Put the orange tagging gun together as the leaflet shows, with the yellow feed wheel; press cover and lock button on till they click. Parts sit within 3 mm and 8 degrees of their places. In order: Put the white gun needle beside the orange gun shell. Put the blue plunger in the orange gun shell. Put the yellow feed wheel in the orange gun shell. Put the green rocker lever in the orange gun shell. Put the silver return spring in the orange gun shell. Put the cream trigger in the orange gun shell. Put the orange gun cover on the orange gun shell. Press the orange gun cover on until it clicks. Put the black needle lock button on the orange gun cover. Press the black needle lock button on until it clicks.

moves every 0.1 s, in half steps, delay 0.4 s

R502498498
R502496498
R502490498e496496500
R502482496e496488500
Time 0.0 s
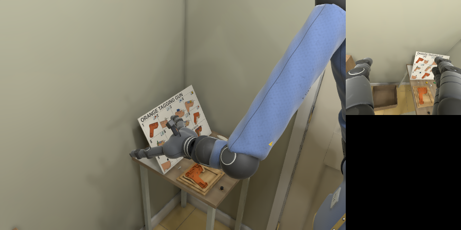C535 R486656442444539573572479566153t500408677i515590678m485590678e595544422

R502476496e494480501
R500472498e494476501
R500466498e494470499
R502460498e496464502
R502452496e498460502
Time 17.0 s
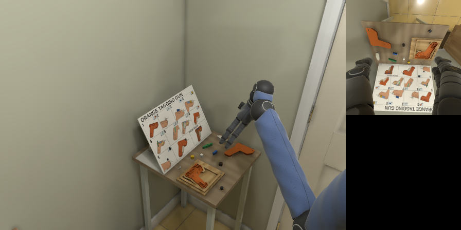C535 R567709517473594521436500423153t500408677i515590678m485590678e606707392

R470540521495498493500t500506500i500489500m500489500
R468540519495498493500t500506500i500489500m500489500
R470538519497498494500t500506500i500488500m500488500
R470540519497496494500t500507500i500489500m500489500
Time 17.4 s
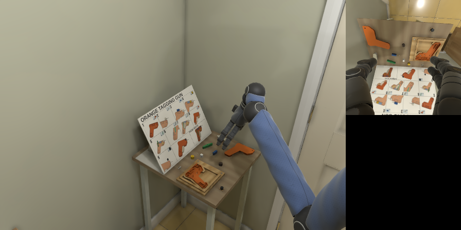C535 R562716521477596518437500422134t500421677i515577679m485577679e608706395

R470540519495496493500t500508500i500489500m500489500
R470540519495498493500t500508500i500488500m500488500
R470540519495498493500t500509500i500488500m500488500
R470540519495498493500t500509499i500488494m500488494
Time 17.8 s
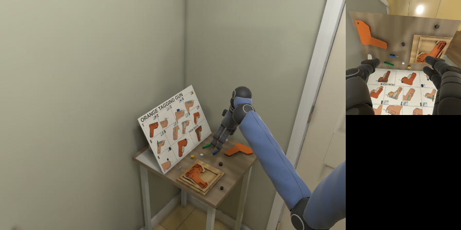C535 R555726525482597514439500421112t500429677i515563678m485563678e608705402

R470538521497498494500t500509500i500488488m500488488
R470538519497498494500t500509500i500487483m500487483
R468540519495498493500t500510499i500489488m500489488
R472540521495498493500t500512492i500490494m500490494
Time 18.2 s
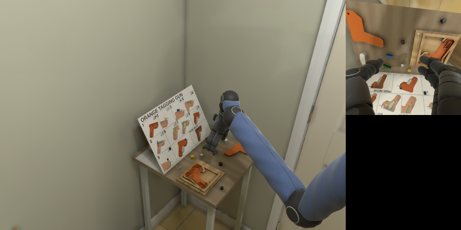C535 R549734529487599509440500420091t500438677i515551678m485551678e605703408

R470540519495498493500t500512486i500491498m500491498
R470540517497498494500t500512484i500494499m500494499
R472534520496498496500t500511489i500494499m500494499
R479526514496498496500t500508495i500496500m500496500
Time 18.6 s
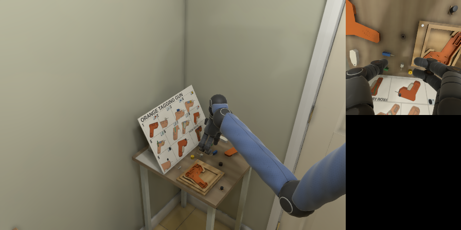C535 R541745535494600504442499419059t500451676i515532661m485532661e601699416

R489512507t500506499
R498502500t500505500
Rt500506500
Ri500499499m500499499
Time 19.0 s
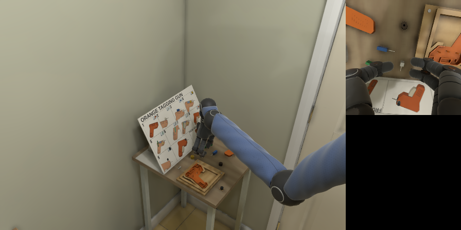C535 R534755539498600499443499418035t500467659i515524660m485524660e596695423

Ri500501500m500500499
Rt500501499i500498499m500498499
Rt500501500i500501500m500501500
Rm500501501
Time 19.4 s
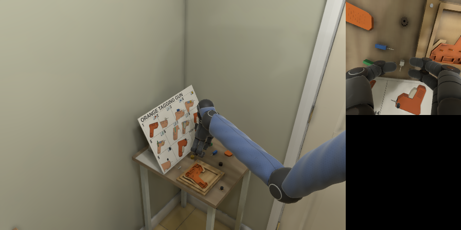C535 R533756540499600499443499418026t500474658i515522660m485522660e594694425

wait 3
R502496498
hold
R502496498
R502496498
hold
hold
R500512500
R500528502
R500530500
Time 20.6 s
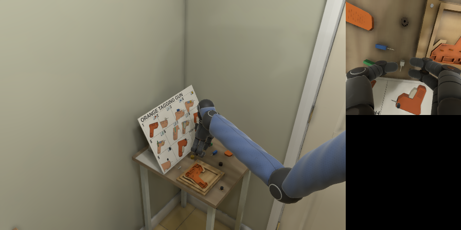C535 R533756540499600500443499418024t500476658i515523660m485522660e594694425

R500522500
R500510498
R500500498
hold
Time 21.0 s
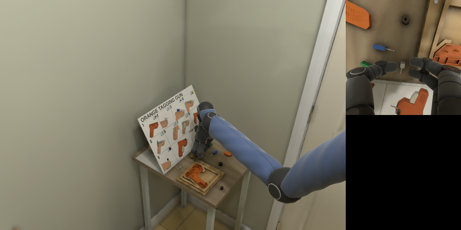C535 R533761540499600499444499417024t500476658i515523660m485522660e593693425

hold
Rt500505500i500495500m500495500
hold
Rm500495500
Rt500503500i500495500m500495500
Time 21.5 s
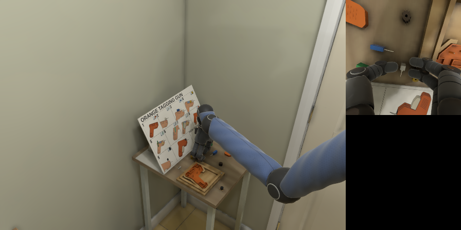C535 R533763540499600500443499418024t500476658i515523660m485522660e593693425

Ri500495500m500495500
Rt500503500m500495500
Rt500503500i500495500m500495500
Rt500504500i500495500m500495500
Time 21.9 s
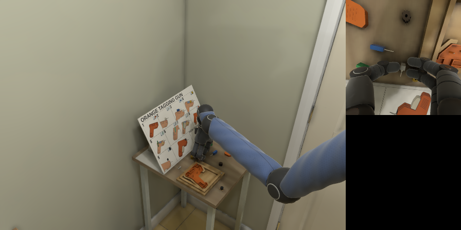C535 R533763540499600500443499418015t500481658i515518660m485517660e592693425

Rt500504500i500495500m500495500
Rt500499500i500495500m500499499
Rt500501498i500500499m500498498
Rt500502498m500497498
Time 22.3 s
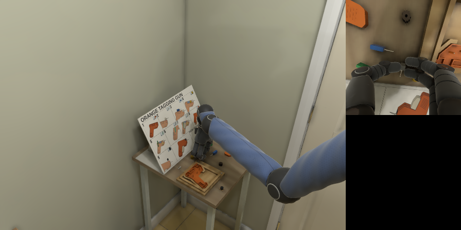C535 R533763540499600500443499418006t500484659i515512660m485512660e593693425

Rt500503499i500501500
hold
R500488496
R500476496
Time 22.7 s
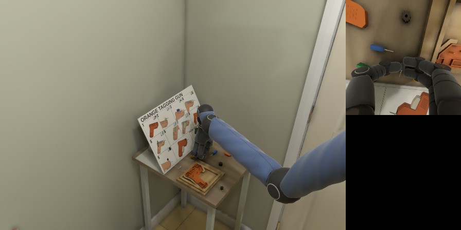C535 R533763540499600500443499418003t500484659i515508660m485511661e593693425

R502466498
R502462500
R502468498
hold
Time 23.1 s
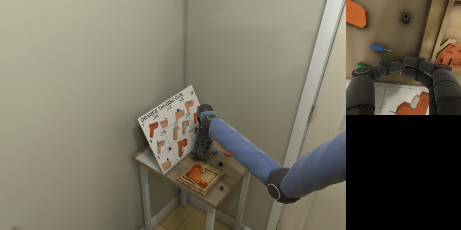C535 R533763540499600500443499418003t500485659i515509660m485512661e593693425

hold
R500496498
hold
R501492494500506500500
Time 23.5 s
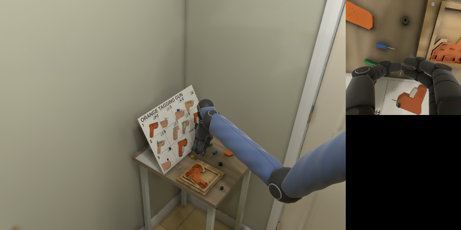C535 R533756540499600500443499418003t500485659i515509660m485512661e594693425

R497486488498518498500
R492484481497534494500
R488486473497550492500e502486526
R487490467497562490500
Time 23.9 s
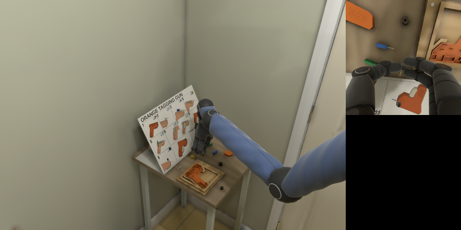C535 R533756540499600500443499418003t500485659i515509660m485512661e594693425

R483492464497566488500
R483494464497568486500
R485496464497568486500
R485496464499568486500
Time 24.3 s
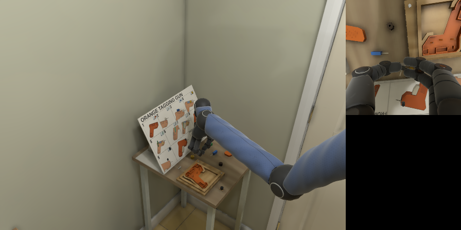C535 R531753536503600497421501438003t500485659i515509660m485512661e595693427

R485498464501566486500
R485498466501564484500
R485498468501562484500
R486502473503552488500e478478526
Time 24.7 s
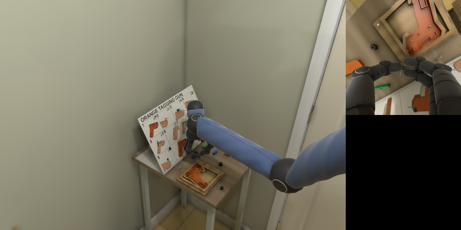C535 R528753528511599493402510485003t500485659i515509660m485512661e597690433

R492508481503536492500e477484514
R497508488500520496500
R501502494
hold
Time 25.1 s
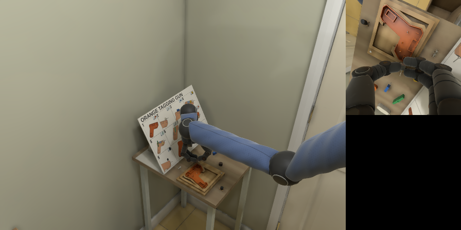C535 R525754522517598488406520527003t500485659i515509660m485512661e597687438

hold
R500496498
R500498498502498502500
R500498496
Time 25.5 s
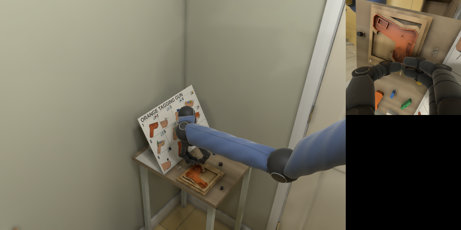C535 R524756519519597486413523543003t500485659i515509660m485512661e595685440

R500498496502498502500
R500500498
R502504496
hold
R502498498
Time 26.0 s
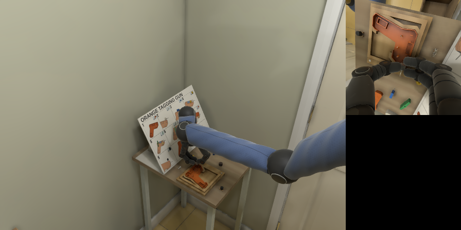C535 R523756519518598487412522543003t500485659i515509660m485512661e595686439

R502496500
R502496500
R502498500
R502500498
